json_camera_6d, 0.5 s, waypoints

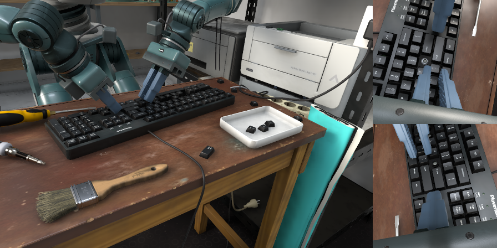R -156 -38 574, 38 57 73, 65 40 -65, 0. L -94 -69 630, -48 87 6, -64 -40 65, 14. Base. Camera 289, 7 -87 -49
{"right": {"position": [-0.156, -0.038, 0.574], "rotation": [0.661, -0.719, 0.214, 0.648, 0.403, -0.646], "gripper": 0.000}, "left": {"position": [-0.094, -0.069, 0.630], "rotation": [-0.597, -0.276, -0.754, -0.643, -0.398, 0.655], "gripper": 0.014}, "base": [0.000, 0.000, 0.000]}

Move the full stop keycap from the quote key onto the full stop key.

{"right": {"position": [-0.156, -0.035, 0.575], "rotation": [0.665, -0.715, 0.216, 0.647, 0.406, -0.646], "gripper": 0.000}, "left": {"position": [-0.095, -0.069, 0.630], "rotation": [-0.597, -0.275, -0.753, -0.642, -0.399, 0.655], "gripper": 0.029}, "base": [0.000, 0.000, 0.000]}
